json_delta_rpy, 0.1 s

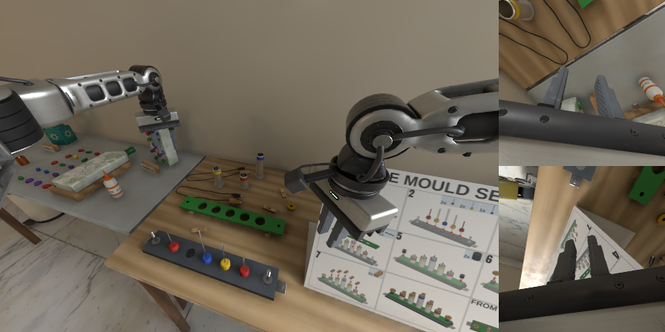R 347 -55 960, 0 0 -100, 82 58 0, 18. L 527 442 961, 1 0 -100, -70 72 0, 38. Base. Camera 124 27 1246, 78 25 -58, 30 -95 0

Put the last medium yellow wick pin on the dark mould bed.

{"left": {"position": {"x": 0.1, "y": -0.3, "z": 0.0}}, "base": {"forward": 0.0, "left": 0.0, "turn_left": -3.1}}
